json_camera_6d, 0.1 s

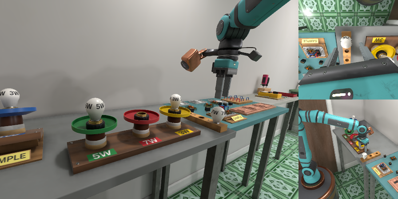R 266 -19 545, -6 98 20, -69 11 -71, 65. Camera 978, 5 -98 -21
{"arm": {"position": [0.266, -0.019, 0.545], "rotation": [0.720, 0.183, -0.669, -0.692, 0.108, -0.714], "gripper": 0.065}}

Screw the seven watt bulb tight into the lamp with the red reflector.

{"arm": {"position": [0.273, -0.004, 0.552], "rotation": [0.776, 0.172, -0.607, -0.629, 0.129, -0.767], "gripper": 0.065}}
